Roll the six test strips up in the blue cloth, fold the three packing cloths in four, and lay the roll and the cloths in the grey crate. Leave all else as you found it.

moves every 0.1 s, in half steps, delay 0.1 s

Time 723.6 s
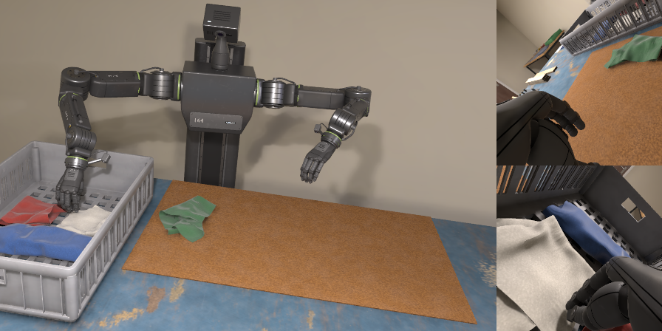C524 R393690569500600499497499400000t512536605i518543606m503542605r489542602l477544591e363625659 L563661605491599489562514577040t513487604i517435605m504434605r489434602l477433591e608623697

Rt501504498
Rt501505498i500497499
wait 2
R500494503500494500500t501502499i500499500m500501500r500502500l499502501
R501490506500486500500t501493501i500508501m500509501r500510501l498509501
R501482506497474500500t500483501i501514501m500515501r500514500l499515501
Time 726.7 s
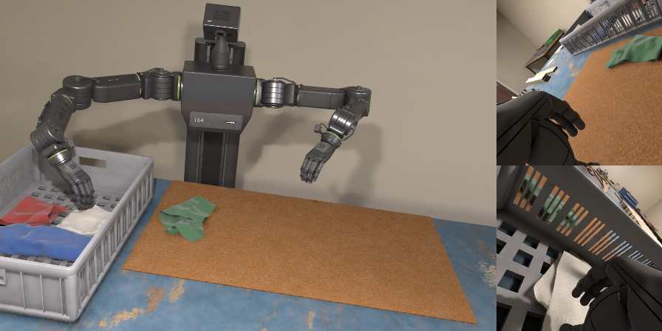C524 R396684573505600498591494459031t512517604i518561605m503561605r489561602l477564592e367630654 L563661605491599489562514577040t513487604i517435605m504434605r489434602l477433591e608623697

R499518502
R499526502
R500528500
R502530501
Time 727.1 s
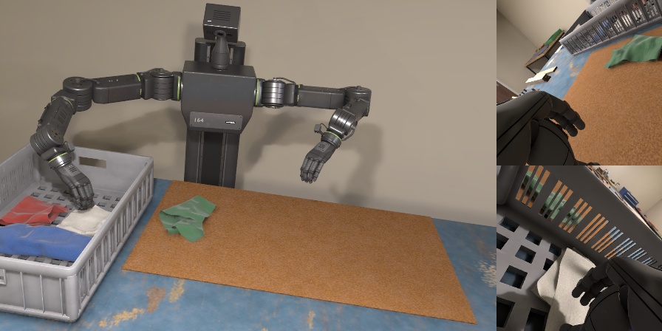C524 R396687573505600498591494459031t512517604i518561605m503561605r489561602l477564592e367631654 L563661605491599489562514577040t513487604i517435605m504434605r489434602l477433591e608623697

R502530501
R500528503498500499500
R499522502
hold
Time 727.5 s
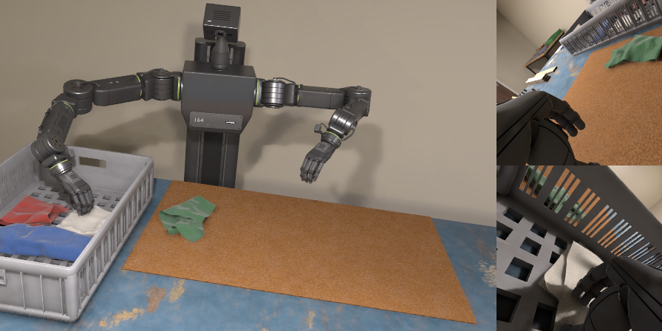C524 R396692573506600498591494459031t512517604i518561605m503561605r489561602l477564592e368633653 L563661605491599489562514577040t513487604i517435605m504434605r489434602l477433591e608623697

hold
hold
Rt500504500i500496500m500496500r500495500l500495500
R502500501
R503500500i500496500m500496500r500495500l500495500
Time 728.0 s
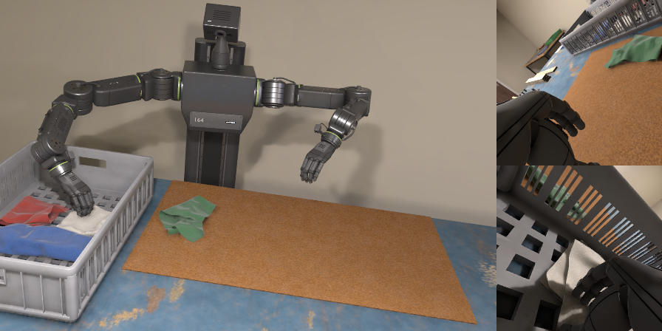C524 R396693573506600497591493459029t512518604i518561605m503560605r489560602l477562592e368634653 L563661605491599489562514577040t513487604i517435605m504434605r489434602l477433591e608623697

R504500501t500503500i500496500m500496500r500495500l500495500
Rt500503500i500496500m500496500r500495500l500495500
R503500502i500496500m500496500r500495500l501495500
R502500501t500503500i500496500m500496500r500495500l501495500
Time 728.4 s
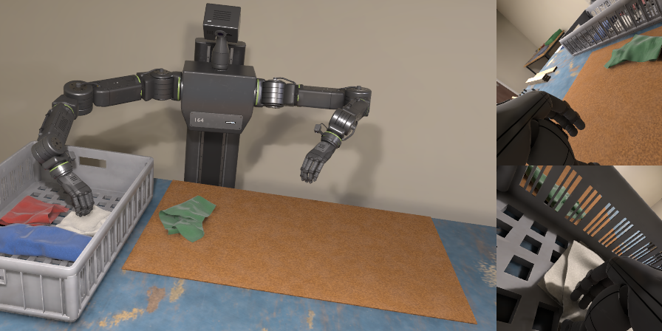C524 R397693573506600497591493459020t512522604i518556605m503555605r489553602l476555592e368634653 L563661605491599489562514577040t513487604i517435605m504434605r489434602l477433591e608623697

R503500500t500503500i500496500m500496500r500494500l500495500
R503500500t500503500i500496500m500496500r500494500l500495500
R503500500t500504500i500495500m500496500r500494500l500495500
R503500500498500499500t500504500i500495500m500496500r500494500l500495500
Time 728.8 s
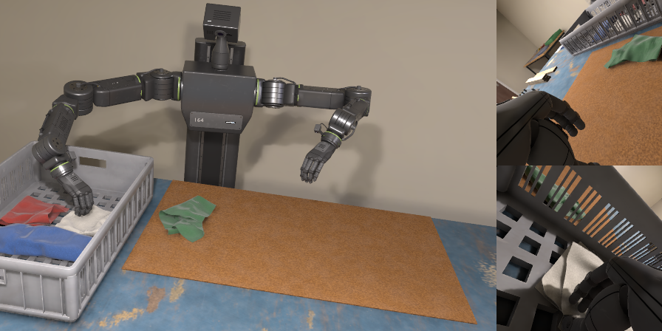C524 R397693572506600497591493458012t512525604i518551605m503550605r489547602l477549592e368634653 L563661605491599489562514577040t513487604i517435605m504434605r489434602l477433591e608623697

R503500500t500504500i500495500m500496500r500494500l500495500
R504500501t500504500i500495500m500496500r500495499l500495500
Rt500504500i500494500m500496500l500495500
Rt500505500i500494499m500495500
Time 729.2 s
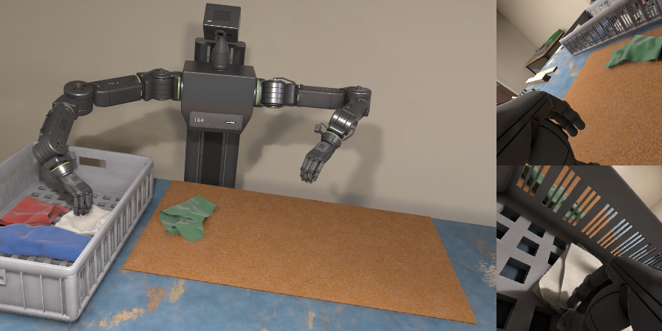C524 R398693572507600497591492458004t512529604i518546606m503546605r489540602l476543592e368634653 L563661605491599489562514577040t513487604i517435605m504434605r489434602l477433591e608623697

R504502501t500506500i500493498m501495500
Rt500507500m501495500e505494493
R504502501t501505499i499499500m500499500
R504502501501500498500t501511497i499496499m500497499
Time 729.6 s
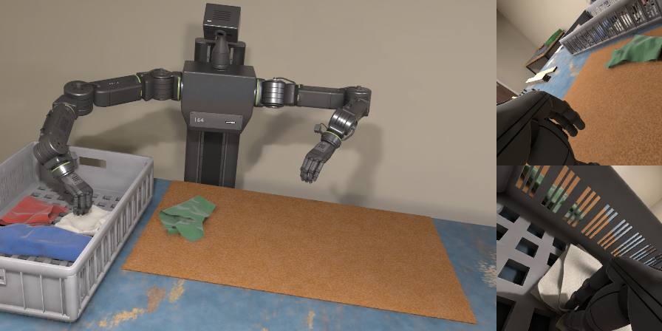C524 R398693572507600496591492458000t512530606i518541605m503542606r489538602l476540592e369634652 L563661605491599489562514577040t513487604i517435605m504434605r489434602l477433591e608623697

Rt501513496i499494498m500496498
R503502500
hold
Rt501513496
